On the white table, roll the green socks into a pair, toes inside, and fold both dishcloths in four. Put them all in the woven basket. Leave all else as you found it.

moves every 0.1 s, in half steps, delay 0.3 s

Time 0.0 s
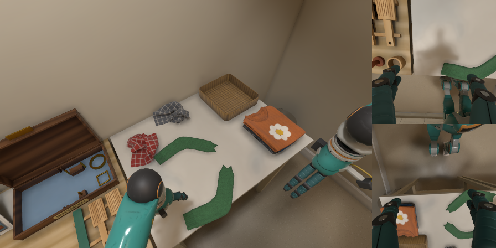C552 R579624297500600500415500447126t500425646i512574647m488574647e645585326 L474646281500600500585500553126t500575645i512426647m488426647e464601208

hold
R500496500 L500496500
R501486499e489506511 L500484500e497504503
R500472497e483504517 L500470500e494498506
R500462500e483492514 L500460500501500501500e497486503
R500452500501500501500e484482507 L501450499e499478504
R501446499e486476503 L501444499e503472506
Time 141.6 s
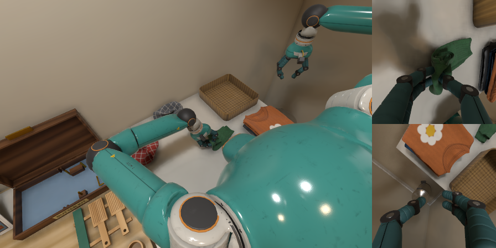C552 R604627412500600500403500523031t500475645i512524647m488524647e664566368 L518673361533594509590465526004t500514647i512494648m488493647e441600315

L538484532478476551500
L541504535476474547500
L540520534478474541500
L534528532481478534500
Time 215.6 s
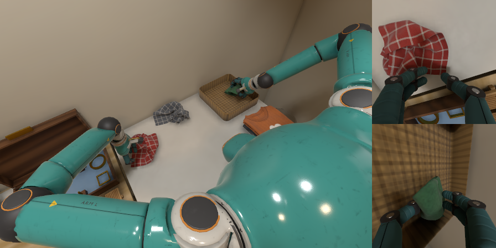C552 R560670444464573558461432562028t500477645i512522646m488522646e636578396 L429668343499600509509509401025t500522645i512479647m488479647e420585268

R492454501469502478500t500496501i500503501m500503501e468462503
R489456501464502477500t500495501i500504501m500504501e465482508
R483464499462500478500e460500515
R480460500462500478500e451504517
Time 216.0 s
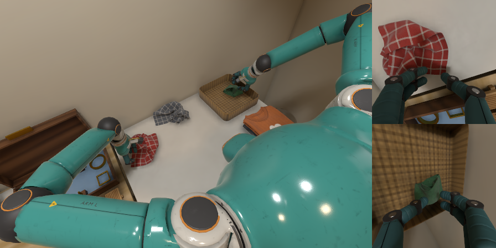C552 R560659442475588541453452574022t500480645i512520646m488520646e630565395 L428668343499600509509509401025t500522645i512479647m488479647e420585268

R478462498464500477500
R485476496475500486500
hold
R500498500
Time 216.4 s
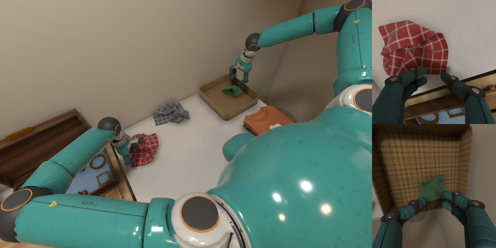C552 R557650442491599515448483584030t500475645i512523647m488523647e619565399 L428668343499600509509509401025t500522645i512479647m488479647e420585268

hold
hold
hold
hold
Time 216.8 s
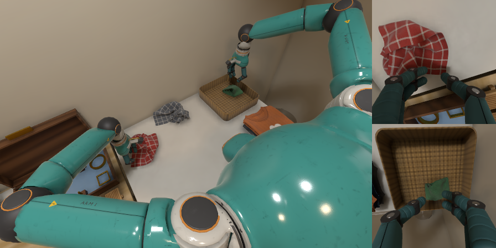C552 R555648441495600507447491585031t500475645i512523647m488523647e617565400 L429668343499600509509509401025t500522645i512479647m488479647e420585268

R499500502
hold
R498500499
hold
hold
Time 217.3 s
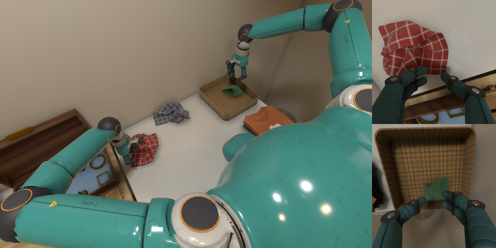C552 R555648442495600507447491585031t500475645i512523647m488523647e617565400 L428668343499600509509509401025t500522645i512479647m488479647e420585268

R479486476487498513500 L498528499t500501500i500499500m500499500
R457472448475498526500 L498554499
R447468435467498533500 L498558499
R441472429463498537500e518514499 L498544499
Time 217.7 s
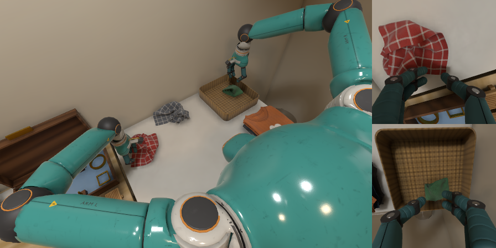C552 R553647439491600504447492585031t500475645i512523647m488523647e617565400 L428671343499600509509509401026t500522645i512479647m488479647e420586268

R440484425464500543500e521520499 L500524500
R436496419466500547500e528532499 L501510498
R436506417467500548500e526546503
R434512415467500548500
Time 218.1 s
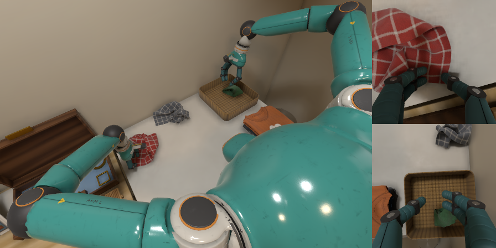C552 R539641423465591479447499585031t500475645i512523647m488523647e622568399 L428679343499600509509509401026t500522645i512479647m488478647e420591270

R435512418469500549500e525578504 Lt500503502
R439516419470500548500e523602503
R446514427474502543500e517608498
R453508440480502535500e511596493 Lt500504502
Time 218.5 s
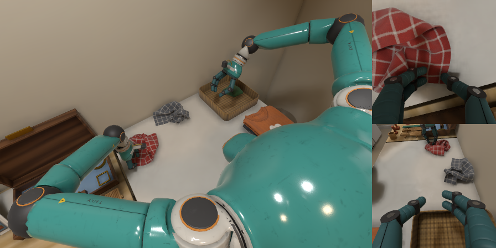C552 R524642404436566460447500585031t500475645i512523647m488523647e627580400 L428680343499600508509509401026t500521644i512479647m488478647e420591270

R472504465487500520500
hold
hold
Lt500504502
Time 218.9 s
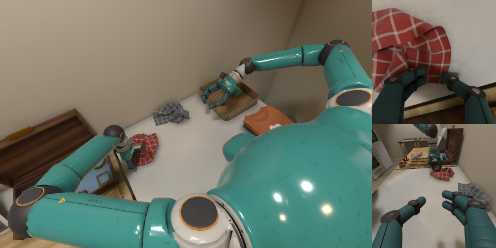C552 R515643391423541451447500585031t500475645i512523647m488523647e629599399 L428679343499600508509509401026t500522645i512479647m488478647e420591270

Lt500498501i500505500m500505500
Lt500496501m500506500
Lt500496500i500506500
Lt500496501i500506500m500506500
Lt500496501i500506500m500506500
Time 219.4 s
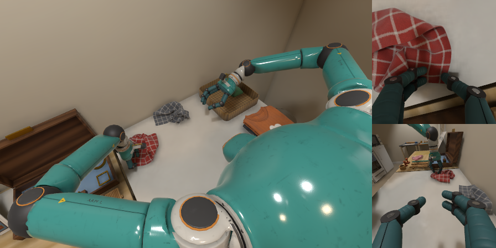C552 R515643391423541451447500585031t500475645i512523647m488523647e629599399 L428679343499600508509508401024t500521645i512480647m488480647e420591270

Lt500497501i500506500m500506500
Lt500496501i500506500m500506500
Lt500497501i500506500m500506500
Lt500497501i500506500m500506500
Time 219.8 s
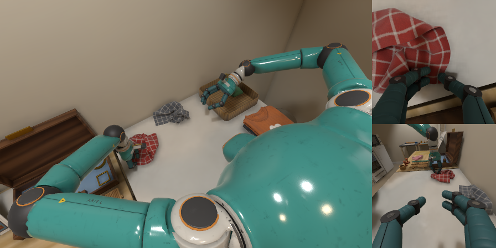C552 R515643391423541451447500585031t500475645i512523647m488523647e629599399 L428680343499600509509509401010t500514645i512487647m488487647e420591270

Lt500497501i500506500m500506500
Lt500496501i500506500m500506500
Lt500496500i500506499m500506499
Lt500497499i500505498m500505498
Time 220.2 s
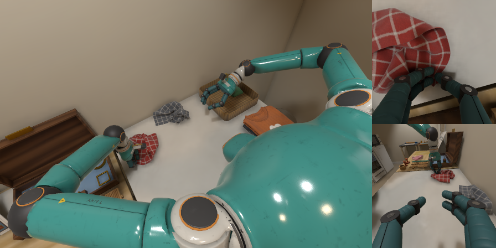C552 R515643391423541451447500585031t500475645i512523647m488523647e629599399 L428680343499600509509509401000t500509645i512493647m488493647e420591270

Lt500490495i500510495m500510495
Lt500485492i500514493m500514493
Lt500484492i500514493m500514493
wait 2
L500482500493500499500
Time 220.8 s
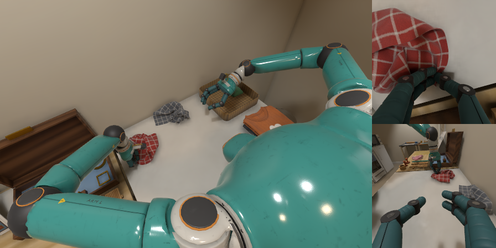C552 R515643391423541451447500585031t500475645i512523647m488523647e629599399 L428680343499600509509509401000t500507645i512497647m488496647e420591270

L503452502487500497500
R500500500 L508426506488500499500
L512416504491496498500
L515408507496494499500e503454502
L519402508497494500500
